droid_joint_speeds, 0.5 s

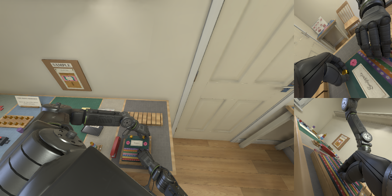R joints 11 9 -75 77 -24 7 37, 270 204 39, 17 62 -76, 20 73 65, 0, tips 8 34 102, 17 38 104, 3 41 106, -10 51 101, -23 40 92. L joints 20 63 -62 102 75 -29 -36, 375 238 48, -1 1 -100, -49 87 1, 10, tips 15 -29 104, 20 -52 104, 5 -51 104, -8 -34 52, -18 -33 47. Torso joints 869. Base. Head 33 46. Camera 119 45 740, 58 38 -72, 54 -84 0

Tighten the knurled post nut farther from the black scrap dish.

[0.00, 0.00, 0.00, 0.00, 0.00, 0.00, 0.00, 1.00, 0.000, 0.000, 0.000, 0.000, 0.000, 0.000, 0.000, 0.000, 0.000, 0.000, 0.000, 0.000, 0.000, 0.000, 0.000, 0.37, -0.32, -0.10, -0.46, 0.37, -1.07, -1.48, 1.00, -0.009, 0.029, 0.018, 0.004, -0.014, 0.007, 0.001, -0.016, 0.009, -0.002, -0.001, -0.007, 0.000, 0.000, -0.005, 0.000, 0.000, 0.000, 0.000, 0.00, 0.00]
